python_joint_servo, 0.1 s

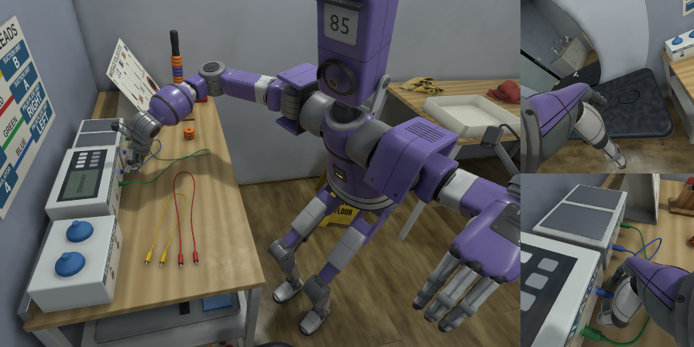R joints 116 73 -98 90 -117 73 -28, 548 -493 813, 53 16 -83, -39 -83 -41, 14, tips 17 27 106, 17 67 108, 7 44 73, -10 41 66. L joints 35 94 50 113 99 -103 26, 372 390 1165, 0 0 -100, -100 0 0, 96, tips 15 12 123, 21 -106 124, 4 -106 125, -13 -107 122. Torso joints 338. Base. Camera 728 386 1517, -52 -57 -64, -78 62 8
right.servo_j([2.021, 1.277, -1.707, 1.565, -2.048, 1.268, -0.491])
right.gripper.move(0.014)
right.move_thumb(0.017, 0.027, 0.106)
right.move_index(0.017, 0.067, 0.108)
right.move_middle(0.007, 0.044, 0.073)
right.move_ring(-0.010, 0.041, 0.066)
left.servo_j([0.614, 1.640, 0.869, 1.964, 1.729, -1.795, 0.458])
left.gripper.move(0.096)
left.move_thumb(0.015, 0.012, 0.123)
left.move_index(0.021, -0.106, 0.124)
left.move_middle(0.004, -0.106, 0.125)
left.move_ring(-0.013, -0.107, 0.122)
torso.move(0.338)
base.move(0.000, 0.000, 0.000)

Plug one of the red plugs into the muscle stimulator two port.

right.servo_j([2.051, 1.344, -1.692, 1.740, -2.104, 1.302, -0.538])
right.move_thumb(0.017, 0.026, 0.106)
right.move_index(0.018, 0.067, 0.107)
right.move_middle(0.007, 0.043, 0.074)
right.move_ring(-0.010, 0.041, 0.065)
